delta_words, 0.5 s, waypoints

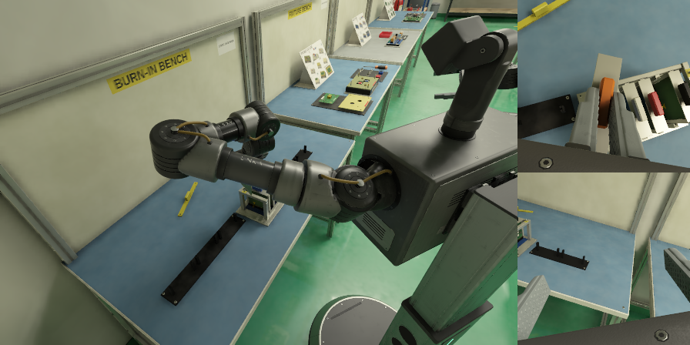R 674 433 1034, -90 21 38, 26 -42 87, 110. L -92 569 756, -32 78 54, 86 0 51, 11. Base. Camera 842, -4 63 78, 100 6 0

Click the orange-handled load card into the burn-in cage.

R right 1 down 1 away 1 tipaway 0 L right 93 down 14 away 115 ccw 26 close 11 B500500500
